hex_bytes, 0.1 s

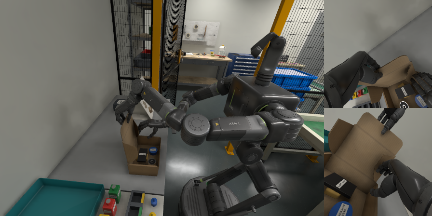R -81 603 714, -60 79 -8, -79 -61 -6, 59, tips 15 9 125, 21 81 125, 4 84 125, -13 85 121, -28 87 109. L -169 451 635, 7 100 0, 100 -7 -1, 0, tips 14 -37 124, 20 -48 125, 5 -49 125, -12 -50 122, -28 -51 110. Base. Camera 1523, 3 49 87, 100 -5 0

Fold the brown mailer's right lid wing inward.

83F85F8607D67F17FB5F4800800800800800800800800800800800800800800800800800800800800800FFF800800800800800800800800800800800800800800800800800800
